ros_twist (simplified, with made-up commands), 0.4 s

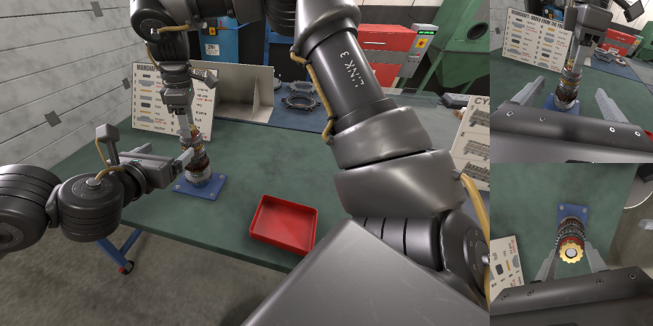R 581 -240 231, 0 0 -100, -80 60 0, 49. L 510 -151 237, 62 -74 -26, -76 -64 0, 97. Head -40 41. Camera 115 -54 520, 57 -48 -66, -64 -77 0

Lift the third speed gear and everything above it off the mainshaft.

right_twist: {linear: {x: 0.002, y: -0.001, z: 0.000}, angular: {x: 0.00, y: 0.00, z: -1.51}}
right_gripper: {position: 0.027}
left_twist: {linear: {x: 0.000, y: 0.000, z: 0.000}, angular: {x: 0.00, y: 0.00, z: 0.00}}
left_gripper: {position: 0.097}
head: {pan: 0.00, tilt: 0.00}
